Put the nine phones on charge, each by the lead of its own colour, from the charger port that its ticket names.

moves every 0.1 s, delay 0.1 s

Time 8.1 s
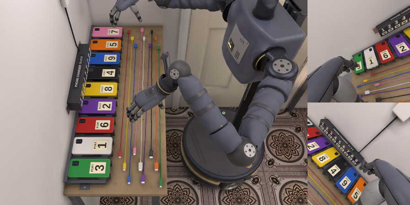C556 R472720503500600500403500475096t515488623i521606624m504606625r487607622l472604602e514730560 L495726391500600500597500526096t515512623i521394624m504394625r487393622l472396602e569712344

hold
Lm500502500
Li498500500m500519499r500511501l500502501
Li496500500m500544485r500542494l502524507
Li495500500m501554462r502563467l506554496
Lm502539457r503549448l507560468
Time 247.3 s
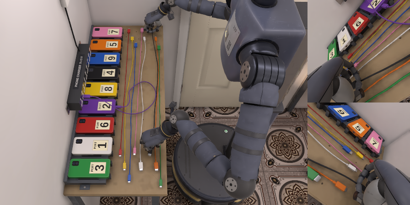C556 R499784559500600500400500490000t518540607i519553608m507545562r490543556l478542551e598737541 L499784383500599484600500500000t518459607i520447608m507455562r490457555l478458550e566721323

hold
hold
hold
R501497496502501500500 L501497495499498500500
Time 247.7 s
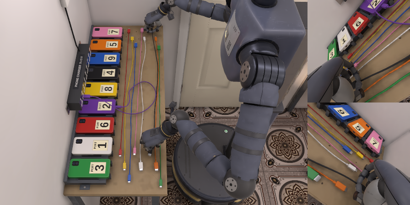C556 R499784559500600500400500490000t518540607i519553608m507545562r490543556l478542551e597739539 L499784384500599484600500500000t518459607i520447608m507455562r490457555l478458550e566721323

R503493491504503500500 L503493490497495501500
R508488484505504501500 L508489484495493502500
R515486480505504501500 L515487479494491502500
R526488479504503500500t501512492i502489493 L526489477495493501500
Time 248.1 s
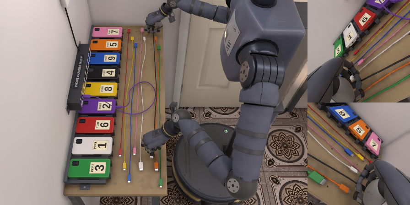C556 R501781554499600506400500494000t518540607i519553608m507545562r490543556l478542551e601740536 L501780378499598479600502508000t518459607i520447608m507455562r490457555l478458550e567720322

R536491480503502500500t502514491i503487492 L536492479497496501500t501488492i501511493
R544495481t502516489i503485490e543492478 L544495481t501489493i501510494
R548497482t503518487i504484488e547487476 L548497482
R549499483t503520486i504482487e548481477 L549499482
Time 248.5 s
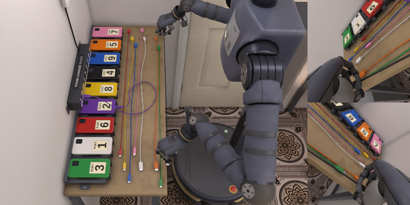C556 R518777545499599510400500497000t518541607i519553608m507545562r490543556l478542551e616738527 L518777369499597475599504513000t518459607i519447608m507455562r490457555l478458550e576711314

R549501483500499499500t504522484i505480485e548477476 L549501483
R548503484t503520485i504482486e546471478 L548502484
R543502485500499500500t502516489i503485490r500500499l500500499e543463490 L544502484
R527499487500498500500t502512492i503489493e528472499 L527499487500501500500
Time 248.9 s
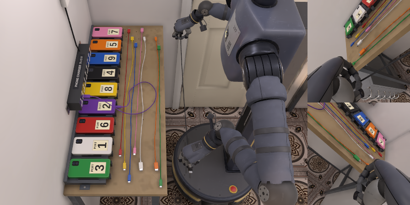C556 R539778538500599510400500496000t518541607i519553608m507545562r490543556l478542551e637728517 L539777361499597475599504513000t518459607i519447608m507455562r490457555l478458550e583696307

R506496490t501511493i502490494e508491502 L506495491500502499500
R480491495500498499500l501500500e485513510 L480491495499502499500
R460488498500497499500 L460488498499503500500
R451488501500495500500 L451487503500505500500
